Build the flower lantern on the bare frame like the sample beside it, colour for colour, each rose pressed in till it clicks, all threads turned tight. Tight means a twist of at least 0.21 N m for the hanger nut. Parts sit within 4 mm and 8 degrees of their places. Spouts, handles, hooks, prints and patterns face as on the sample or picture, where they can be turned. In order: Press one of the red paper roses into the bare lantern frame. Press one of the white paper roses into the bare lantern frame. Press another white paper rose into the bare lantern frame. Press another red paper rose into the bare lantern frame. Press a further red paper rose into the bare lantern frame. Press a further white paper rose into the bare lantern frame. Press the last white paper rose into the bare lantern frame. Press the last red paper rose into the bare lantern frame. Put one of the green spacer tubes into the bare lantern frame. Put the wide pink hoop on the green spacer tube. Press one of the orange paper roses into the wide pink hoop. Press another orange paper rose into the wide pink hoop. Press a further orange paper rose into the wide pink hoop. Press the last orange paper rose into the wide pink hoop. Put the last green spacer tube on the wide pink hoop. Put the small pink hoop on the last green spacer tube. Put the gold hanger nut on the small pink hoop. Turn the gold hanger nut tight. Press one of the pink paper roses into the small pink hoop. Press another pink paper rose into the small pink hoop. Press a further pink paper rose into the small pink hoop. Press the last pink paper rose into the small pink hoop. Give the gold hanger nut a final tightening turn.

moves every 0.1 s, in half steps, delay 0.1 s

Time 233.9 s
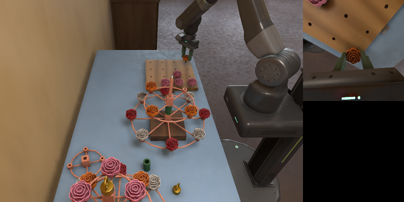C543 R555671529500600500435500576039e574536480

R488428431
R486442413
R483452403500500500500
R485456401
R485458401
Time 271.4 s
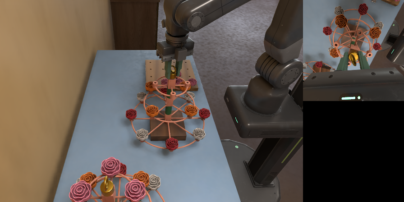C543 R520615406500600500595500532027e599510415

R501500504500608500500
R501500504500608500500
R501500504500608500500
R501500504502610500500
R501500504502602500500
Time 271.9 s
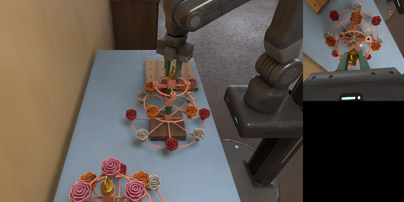C543 R519615406500600500579500439027e599510415

R501500504500564500500
R502500501500524500500
hold
hold
R503500503500502500512
hold
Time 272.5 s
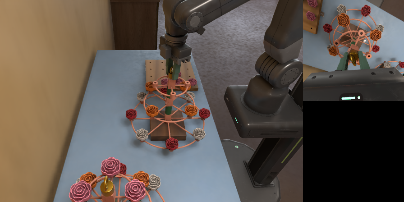C543 R519616406500600500550500414027e598510415

hold
hold
hold
hold
R500498500500492500500
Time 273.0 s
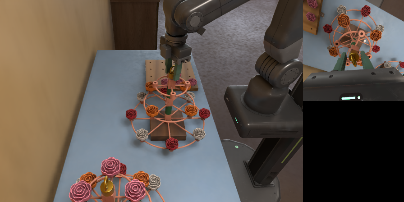C543 R520616407500600500550500413039e599510415

R500498500500456500500
R500500500500418500500
R500500500500398500500
R500500500500394500500
R502500501500394500500
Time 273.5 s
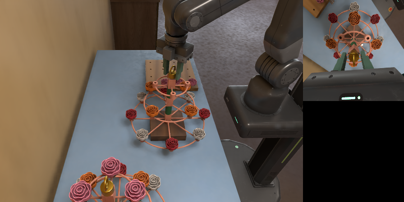C543 R519616406500600501585500448039e598510415

R502500501500394500500
R502498500500394500500
R500498500500394500500
R500498502498394500500
R500500502498396500500
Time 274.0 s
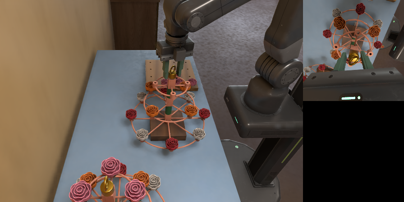C543 R519616406500600501591500542039e599510415

R502500500500396500500
R502500500500394500500
R502498500500394500500
R502498501500394500500
R502498500500394500500
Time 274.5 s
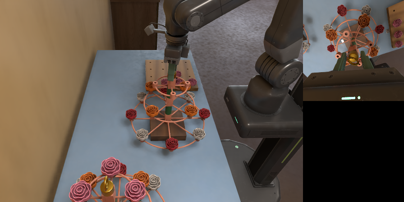C543 R519616406499600499516501599039e599510415

R500500500500394500500
R500500500500394500500
R502500501500394500500
R502500501500394500500
R502498501500394500500
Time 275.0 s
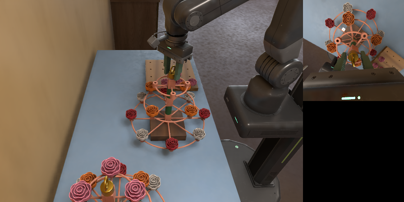C543 R519616406500600499427501568039e599510415

R500498500500394500500
R500500500500396502500
R502500500500396502500
R502498501500394500500
R502498501500394500500
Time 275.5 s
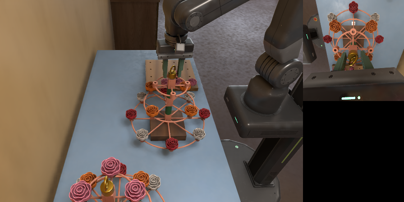C543 R519616406500600500402500478039e599510415

R500500500500394500500
R502500500500394500500
R502500500500394500500
R502500501500394500500
R500498502500402500500
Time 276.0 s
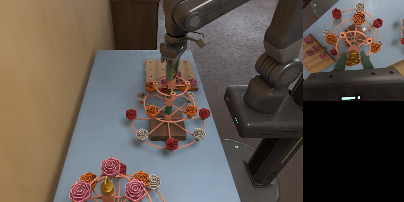C543 R520616406500600500464500407039e598510415

R500498502500438500500
hold
hold
R502500500500500500479
hold
hold
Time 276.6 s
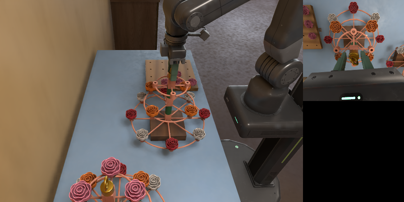C543 R520616406500600501511501401039e599510415

hold
hold
hold
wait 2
R500498502498544500500
R500498502498586500500
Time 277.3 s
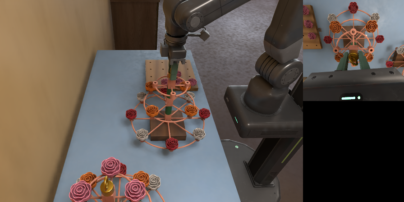C543 R520616406500600501511501401027e598510415

R500498502499604502500
R500498502500606502500
R500498502500606502500
R500498502500606502500
R500498502500606502500
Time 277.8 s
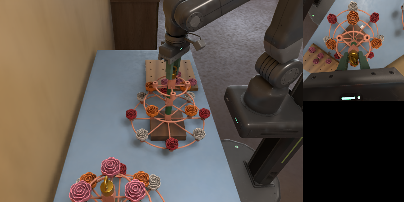C543 R520616406500600500429500429027e599510415

R500498502500606502500
R500498502500606502500
R500498502500606502500
R500498502500606502500
R500498502502606501500
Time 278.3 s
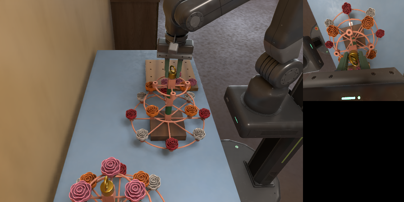C543 R520616406500600500402500519027e599510415

R500498502502606500500
R500498502502604500500
R500498502502604501500
R500498502502606500500
R500498502502606500500
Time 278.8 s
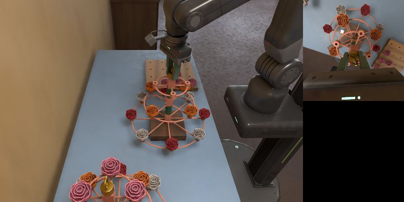C543 R520616406500600500461500592027e599510415

R500498502502606500500
R500498502502606500500
R500498502502606500500
R500498502502606500500
R500498502502604500500
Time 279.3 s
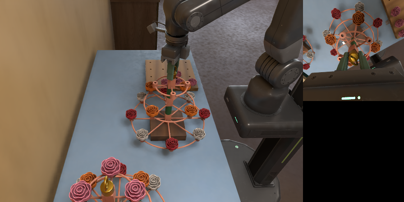C543 R520616406500600500555500584027e599510415

R500498502502604500500
R500498502502606500500
R500498502500606500500
R500498502500606500500
R500498502500606498500
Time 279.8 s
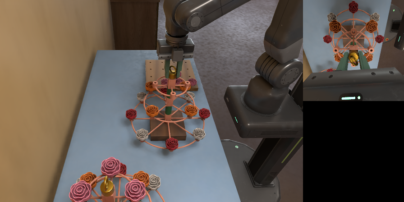C543 R520616406500600500600500502027e599510415

R500498502500606498500
R500498502500606500500
R500498502500598500500
R500498502500562498500
hold
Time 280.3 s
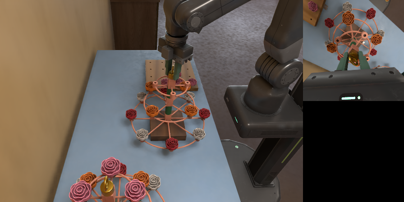C543 R520616406500600500559500419027e599510415

hold
R500498502500500500500
hold
hold
R500498502500498500512
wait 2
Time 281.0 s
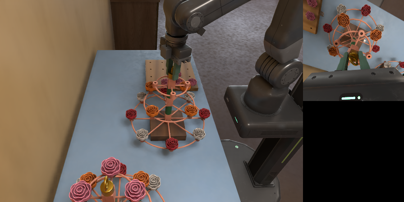C543 R520616406500600500550500414027e599510415

hold
hold
hold
R502500501500492500500
R502500501500456500500
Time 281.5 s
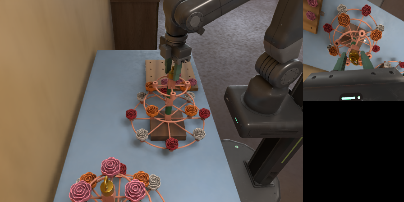C543 R519616406500600500551500414039e599510415

R502500500500418500500
R502500500500398500500
R502498500500396500500
R500498502500396500500
R500498502500394500500
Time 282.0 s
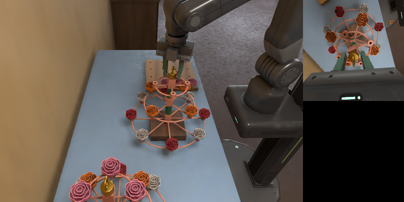C543 R520616406500600500597500475039e599510415

R500500500500394498500
R502500500500394498500
R502500500500394500500
R502498501500394500500
R502498501500394500500
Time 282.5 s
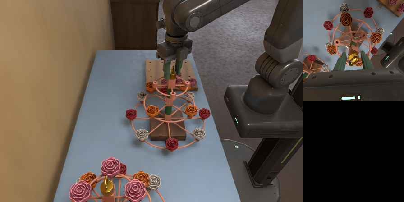C543 R520616406500600500574500567039e598510415

R500500500500396500500
R500500500500396500500
R500500500500394500500
R502498501500394500500
R502498501500394500500
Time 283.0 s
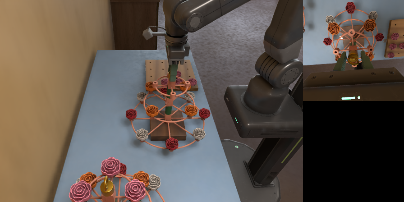C543 R519616406500600500486500599039e598510415

R502500501500394500500
R500500500500394500500
R500498500500396500500
R502498500500396500500
R502500501500394500500
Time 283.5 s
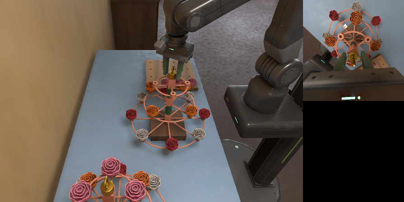C543 R519616406500600500410500545039e599510415

R502500501500394500500
R500500500500394500500
R500498500500394500500
R502498500500394500500
R502500501500394500500
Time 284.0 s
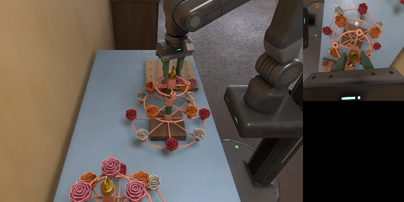C543 R519616406500600500413500450039e599510415

R502500501500396500500
R500500500500396500500
R500498500500394500500
R502498500500400500500
R502498501500438500500
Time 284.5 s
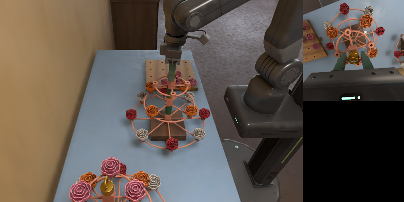C543 R519616406500600500492500400039e598510415

R502500501500478500500
hold
R500500500500500500479
hold
hold
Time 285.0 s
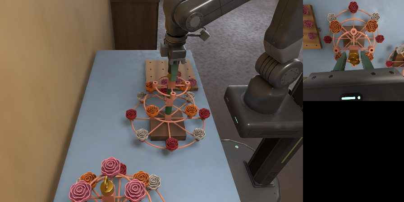C543 R519616406500600500511500401039e598510415

hold
hold
hold
hold
hold
R503498503500544500500
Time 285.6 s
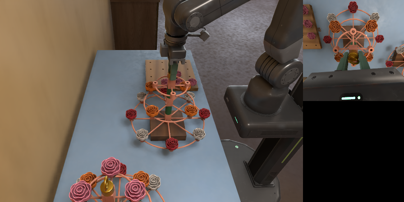C543 R519616406500600500511500401027e598510415

R505498503500588500500
R505498503500604500500
R505500503500606500500
R505498503500606500500
R504498501500608500500
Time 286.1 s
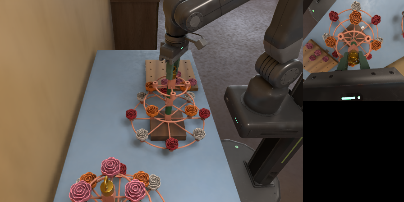C543 R519616406500600500437500423027e599510415

R502498501500608500500
R502498501500606500500
R502498501502606500500
R502500501502606500500
R502498501500606500500
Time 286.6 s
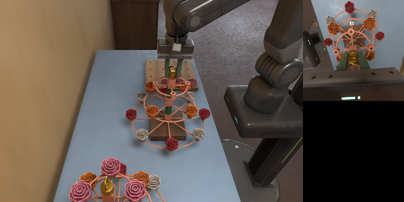C543 R520616406500600500400500510027e599510415

R502498501502606500500
R502498501502606500500
R500498502500606500500
R500498502502606500500
R500498502502606500500
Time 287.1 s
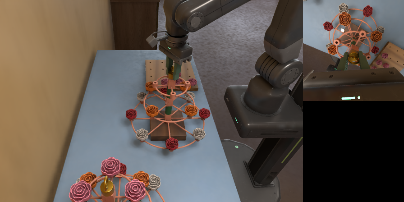C543 R520616406500600500453500588027e599510415

R500498502502604500500
R500498502500604500500
R501498504500606500500
R501498504500606500500
R501498504500606500500
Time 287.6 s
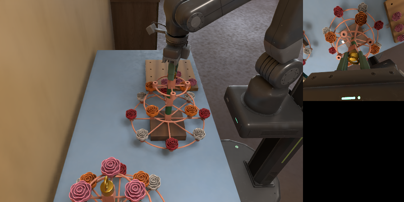C543 R520616406500600500546500589027e599510415

R501498504500606500500
R501498504500606498500
R501498504500606500500
R501498504500606500500
R501500506500606500500
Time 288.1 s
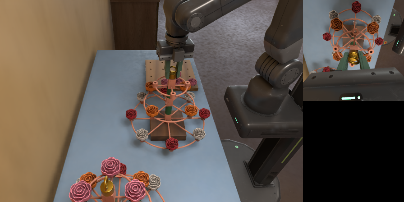C543 R520616406500600500599500511027e599510415

R503498505500606500500
R503498505500606500500
R503498505500606500500
R503498505500598500500
R503498505500562500500
